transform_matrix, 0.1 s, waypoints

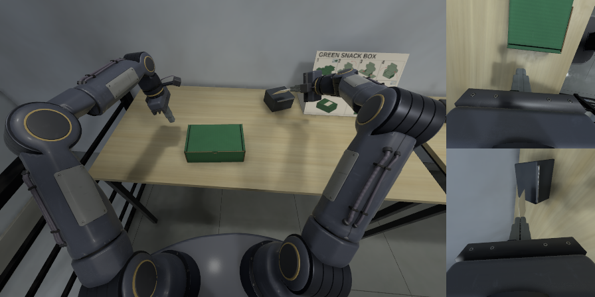R 699 -376 189, 75 34 -56, -56 -12 -82, 0. L 589 155 152, -1 -20 -98, -100 5 0, 0. Base. Head -5 52. Camera 49 -7 632, 61 -5 -79, -9 -100 0
right matrix: 0.345 -0.560 0.753 0.699 -0.933 -0.117 0.340 -0.376 -0.102 -0.820 -0.563 0.189; gripper: 0.000
left matrix: -0.050 -0.999 -0.015 0.589 -0.978 0.052 -0.204 0.155 0.205 0.004 -0.979 0.152; gripper: 0.000
base: 0.000 0.000 0.000
head: -0.086 0.907

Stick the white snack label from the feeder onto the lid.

right matrix: 0.242 -0.570 0.785 0.614 -0.965 -0.059 0.256 -0.238 -0.100 -0.819 -0.565 0.188
left matrix: -0.050 -0.999 -0.014 0.589 -0.977 0.052 -0.205 0.155 0.205 0.003 -0.979 0.153
head: -0.076 0.912
